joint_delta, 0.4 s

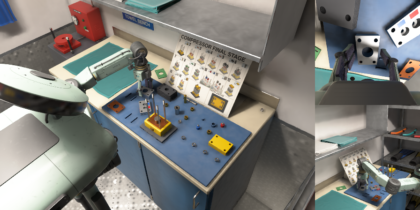R joints -75 102 77 97 -103 -101 56, 685 217 49, 0 0 -100, -99 -17 0, 71. Torso joints 617. Base. Camera 16 -549 912, 50 51 -70, 65 -75 -9

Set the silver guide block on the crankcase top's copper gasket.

R500501500499499499500477
